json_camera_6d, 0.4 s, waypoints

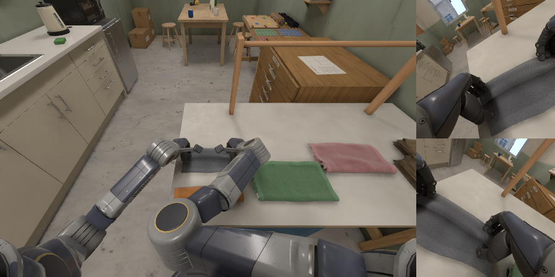R 94 79 717, -15 62 77, -1 -78 63, 42, tips 15 18 124, 21 75 125, 4 76 125, -13 76 121, -28 78 109. L -91 79 716, 15 62 77, 0 78 -63, 42, tips 15 -18 124, 21 -75 125, 4 -76 125, -13 -76 122, -27 -78 109. Base. Head 0 48. Camera 1416, 0 -67 -74
{"right": {"position": [0.094, 0.079, 0.717], "rotation": [-0.988, -0.089, -0.124, -0.009, -0.779, 0.627], "gripper": 0.042, "thumb": [0.015, 0.018, 0.124], "index": [0.021, 0.075, 0.125], "middle": [0.004, 0.076, 0.125], "ring": [-0.013, 0.076, 0.121], "little": [-0.028, 0.078, 0.109]}, "left": {"position": [-0.091, 0.079, 0.716], "rotation": [0.988, -0.100, -0.117, 0.004, 0.779, -0.627], "gripper": 0.042, "thumb": [0.015, -0.018, 0.124], "index": [0.021, -0.075, 0.125], "middle": [0.004, -0.076, 0.125], "ring": [-0.013, -0.076, 0.122], "little": [-0.027, -0.078, 0.109]}, "base": [0.000, 0.000, 0.000], "head": [0.000, 0.838]}

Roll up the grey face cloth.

{"right": {"position": [0.094, 0.079, 0.715], "rotation": [-0.988, -0.092, -0.127, -0.009, -0.776, 0.631], "gripper": 0.042, "thumb": [0.015, 0.019, 0.124], "index": [0.021, 0.075, 0.125], "middle": [0.004, 0.075, 0.125], "ring": [-0.013, 0.073, 0.121], "little": [-0.028, 0.075, 0.109]}, "left": {"position": [-0.090, 0.078, 0.715], "rotation": [0.988, -0.100, -0.117, 0.004, 0.776, -0.631], "gripper": 0.042, "thumb": [0.015, -0.020, 0.124], "index": [0.021, -0.074, 0.125], "middle": [0.004, -0.076, 0.125], "ring": [-0.013, -0.073, 0.122], "little": [-0.027, -0.075, 0.109]}, "base": [0.000, 0.000, 0.000], "head": [0.001, 0.838]}
